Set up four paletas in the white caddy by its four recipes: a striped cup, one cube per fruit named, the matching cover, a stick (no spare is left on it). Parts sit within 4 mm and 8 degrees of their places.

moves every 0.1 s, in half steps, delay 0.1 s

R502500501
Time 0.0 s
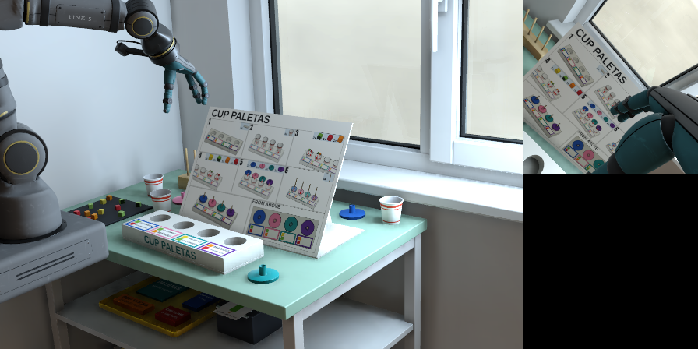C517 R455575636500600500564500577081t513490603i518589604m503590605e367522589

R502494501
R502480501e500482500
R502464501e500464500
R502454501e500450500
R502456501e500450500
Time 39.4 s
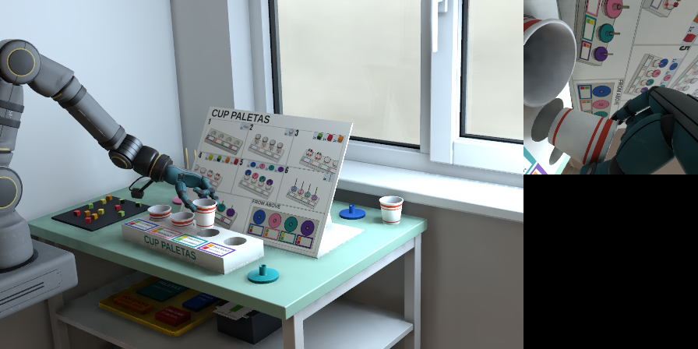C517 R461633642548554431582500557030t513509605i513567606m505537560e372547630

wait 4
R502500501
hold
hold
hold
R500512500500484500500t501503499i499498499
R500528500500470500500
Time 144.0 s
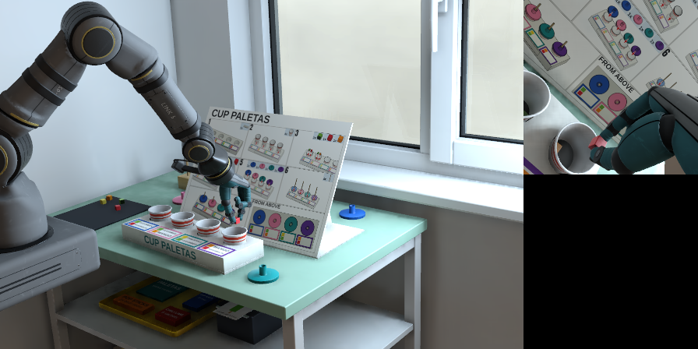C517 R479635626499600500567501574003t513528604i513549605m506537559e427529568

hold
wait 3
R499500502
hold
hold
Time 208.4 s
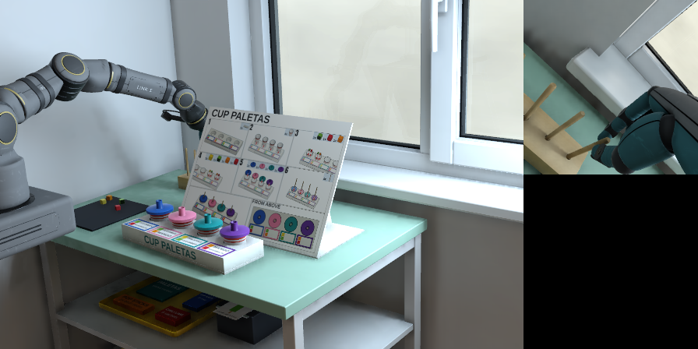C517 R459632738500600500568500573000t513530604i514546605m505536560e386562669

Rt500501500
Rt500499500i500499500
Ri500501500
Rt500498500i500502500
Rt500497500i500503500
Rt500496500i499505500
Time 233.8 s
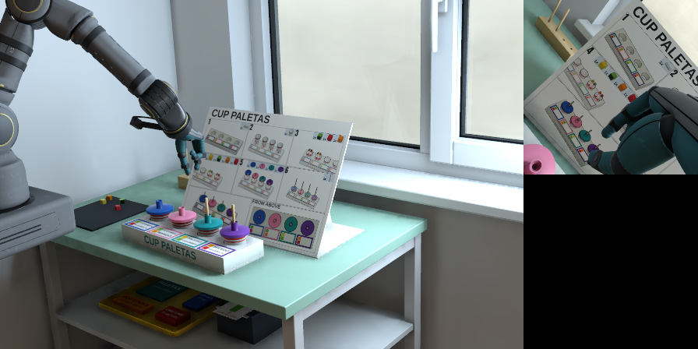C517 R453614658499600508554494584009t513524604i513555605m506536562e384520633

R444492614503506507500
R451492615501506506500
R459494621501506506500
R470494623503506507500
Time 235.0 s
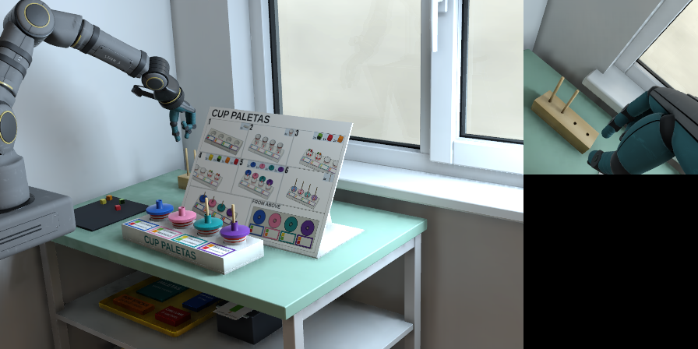C517 R443612723488599512564498577009t513524604i513555605m506536562e374531656

R524516619504506505500
R521528608504506505500
R517542582502504504500
R515546552503504502500
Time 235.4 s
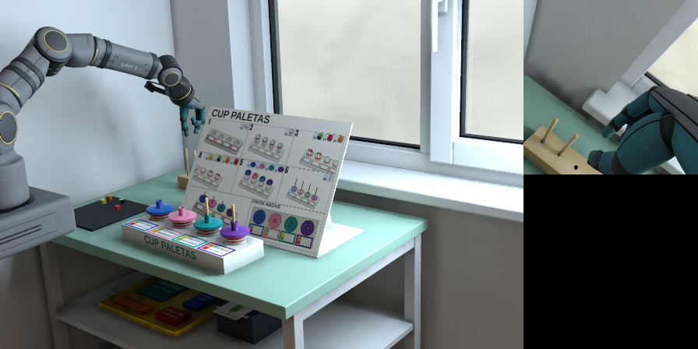C517 R446615744486598513567500574009t513524604i513555605m506536562e379548666

R508534524
R506516509
hold
R504500498500500500500
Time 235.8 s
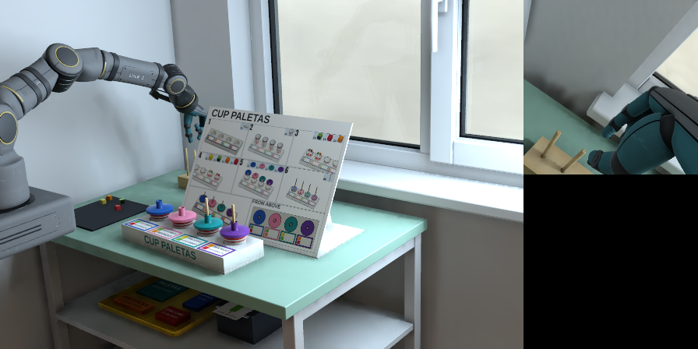C517 R447621749485598514568500574009t513524604i513555605m506536562e383557669

R502500497
hold
hold
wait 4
R498524499
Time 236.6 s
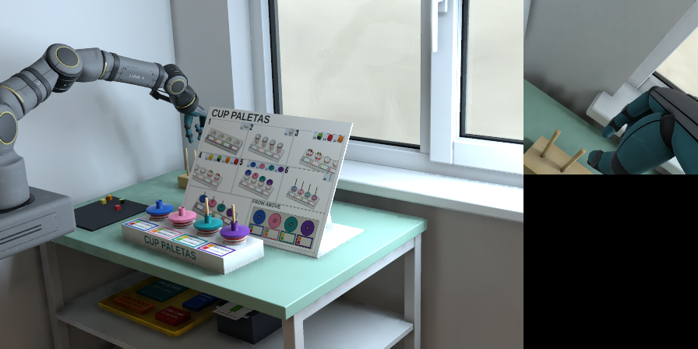C517 R448621749485598514568500574009t513524604i513555605m506536562e383557669

R496550502
R494562506499500502500
R494554506
R496534502
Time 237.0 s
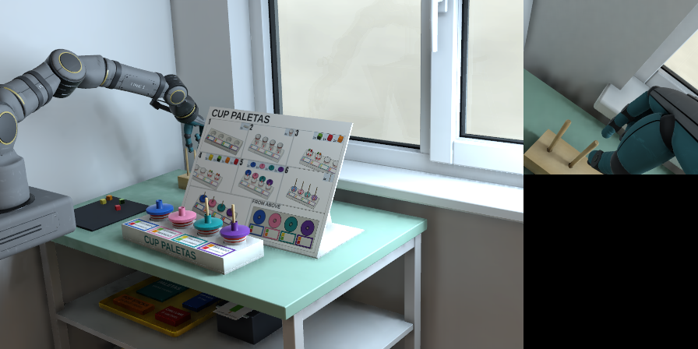C517 R447629750485598514568500574009t513524604i513555605m506536562e384560670

R497516501
hold
R500500500
hold
hold
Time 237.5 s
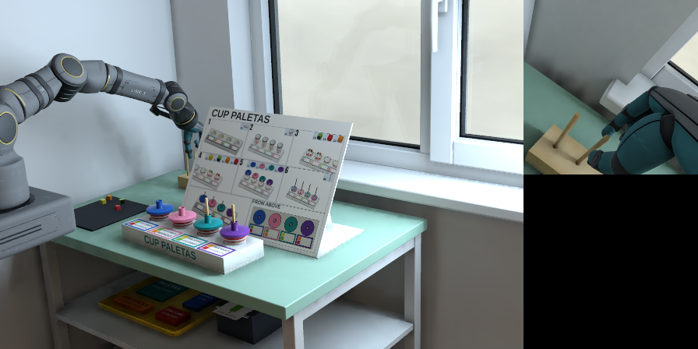C517 R446632750484598514568500574009t513524604i513555605m506536562e384563670

R502498501
hold
hold
R500500500
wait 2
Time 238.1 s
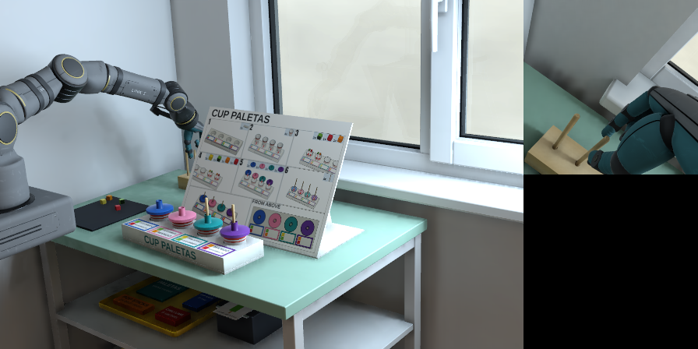C517 R446632750484598514568500574009t513524604i513555605m506536562e384563670

hold
Rt500502500i500497500
Rt500504500i500495500
Ri500495500
Rt500504500i501494500
Rt500503500
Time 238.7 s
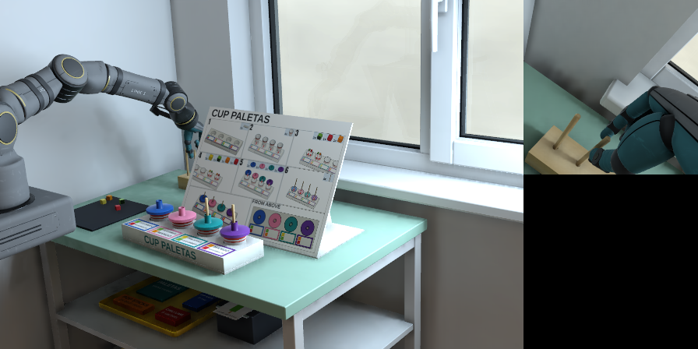C517 R446632750484598514568500574005t513526604i513551606m506536562e384563670

Rt500503501i500497500
Rt500503501
Rt500501499i500497499m500500499
Rt500502499
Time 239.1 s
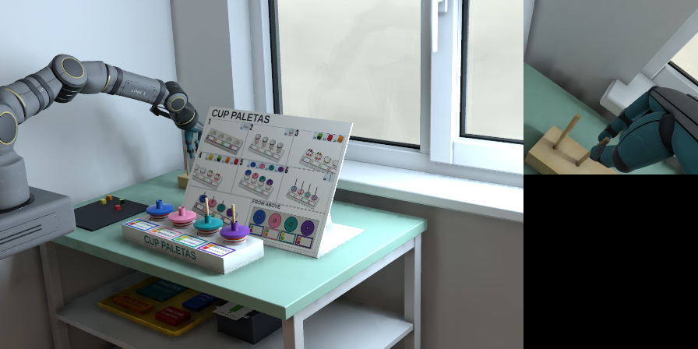C517 R446632750484598514568500574000t513530605i513547606m506536562e384563670

Ri501495499m500500498
hold
Rt500503500
hold
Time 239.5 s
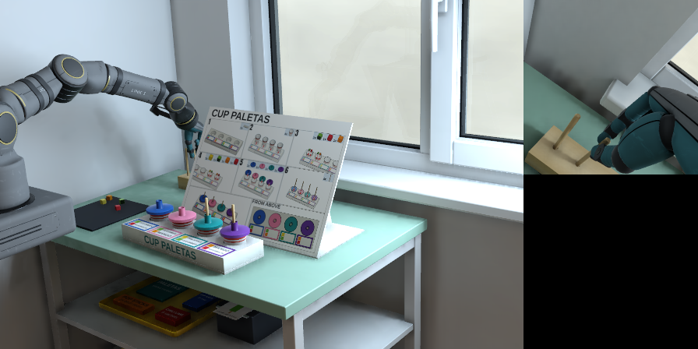C517 R446632750484598514568500574000t513530604i514545605m506536561e384563670

Rt500503499
Rt500502499i500498499
hold
R500494500i500498500
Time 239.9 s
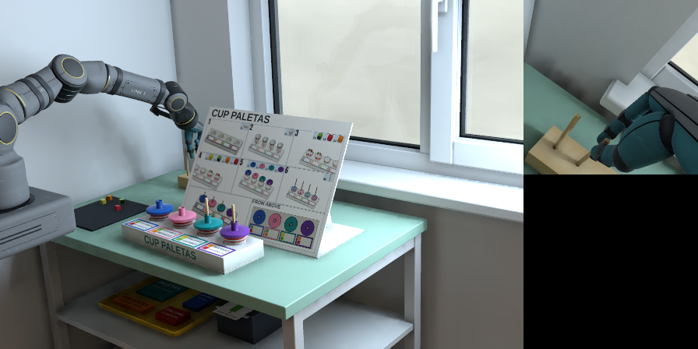C517 R446632750484598514568500574000t513529605i514545606m506536560e384563670

R500468500
R501436498e485472498
R501404487501498498500
R499392471
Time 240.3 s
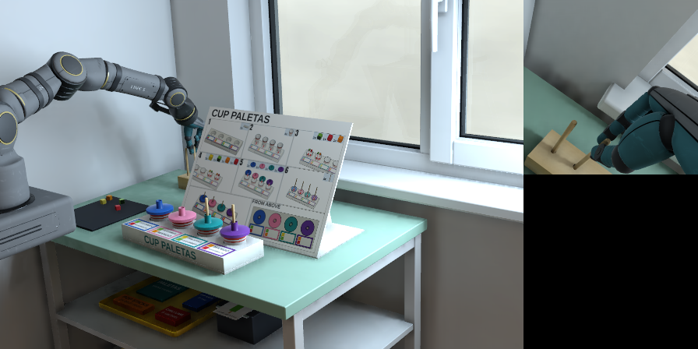C517 R446627751484598514568500574000t513529605i514545606m506536560e384561670

R494398442500494500500
R492420415500494500500
R489448391499492502500m500500501
R487470378499492502500e474406443
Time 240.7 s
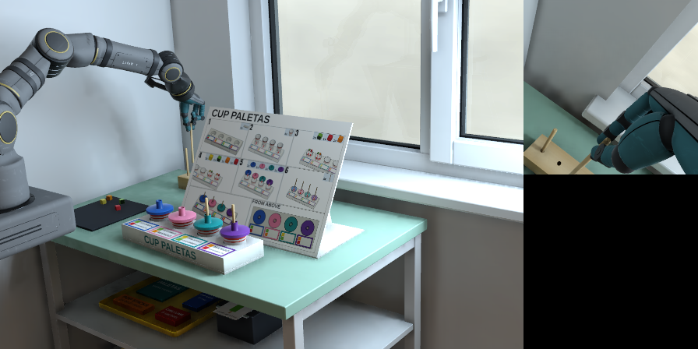C517 R446610742485598514566499575000t513529605i514545606m506536560e379546666

R486486373499492502500
R486496373497492501500
R487500371497492501500t500501500
R490500370497492501500
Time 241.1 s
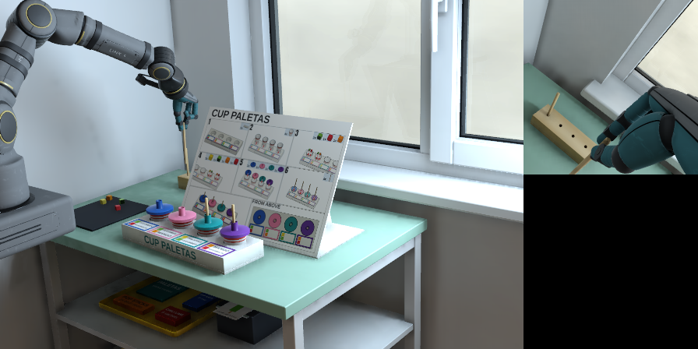C517 R443606720484598514563499578000t513529605i514545606m506536561e375530655

R494500371499492502500
R500500370499492502500
R504500370499492502500
R507500369500492500500e503478450
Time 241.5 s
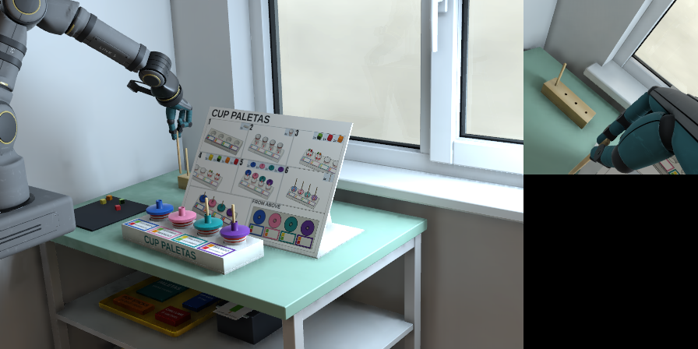C517 R442606698484598513559499581000t513529605i514544606m506536561e375521642

R510502372498492499500
R515504372497494501500
R517506376497494501500
R517508383499494502500
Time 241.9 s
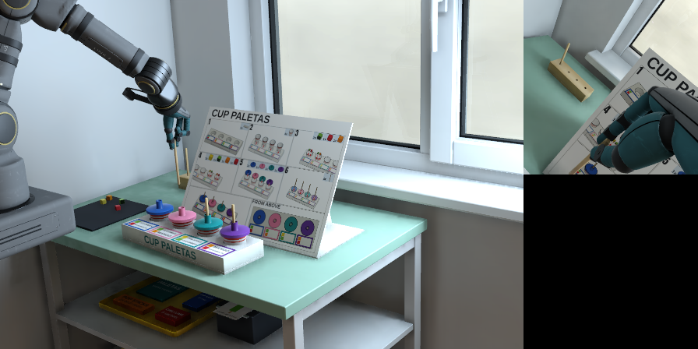C517 R443606675484598512555499583000t513529605i514544606m506536561e376517634

R513516404500494500500
R512522429
R507520459
R505510482499498502500
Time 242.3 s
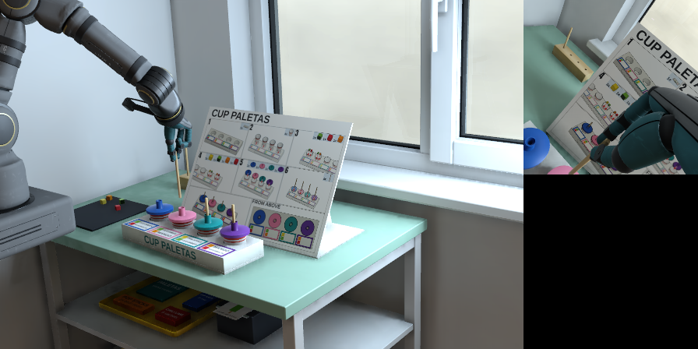C517 R446609657483598512552499585000t513529605i514544606m506536561e380517631

hold
hold
hold
hold
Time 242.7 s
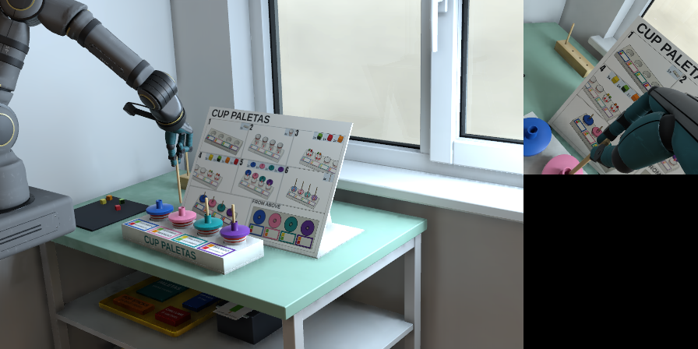C517 R446610655482598511552499586000t513529605i514544606m506536561e381518631

hold
R501500503
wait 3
R502504504
R502508508
R502510508
